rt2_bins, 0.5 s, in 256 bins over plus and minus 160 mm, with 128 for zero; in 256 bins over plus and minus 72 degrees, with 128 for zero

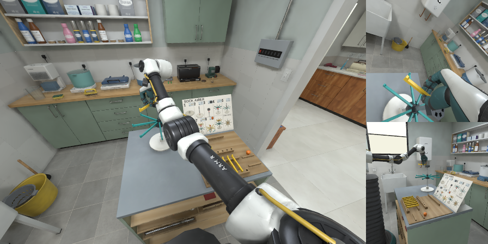R 703 -131 359, 3 -3 -100, 78 62 1, 5, tips 15 37 125, 24 58 125, 6 57 126, -10 43 56, -22 42 51. Base. Camera 72 -40 692, 72 -34 -60, -43 -90 0

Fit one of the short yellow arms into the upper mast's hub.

0 128 128 131 128 128 128 215 128 122 129 128 132 128 128 133 128 128 126 130 128 128 129 128 128 128
